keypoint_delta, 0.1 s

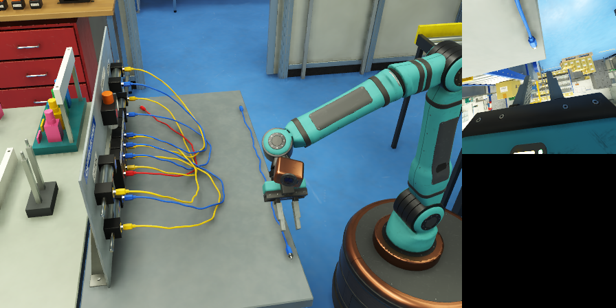R 155 861 813, 12 58 -81, 99 0 14, 30. Camera 1803, 0 61 79, 100 0 0

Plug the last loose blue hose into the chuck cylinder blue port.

R502506496501500500501500501
